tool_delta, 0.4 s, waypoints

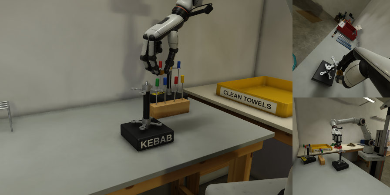R 52 158 859, -1 100 2, -93 0 -38, 20, tips 21 43 177, 33 83 178, 9 87 178, -14 60 81, -31 59 74. Camera 417, 0 30 96, 100 -1 0

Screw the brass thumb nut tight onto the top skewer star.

R493562487500502446485t501508498i499496498m500496499r500500500l501499500
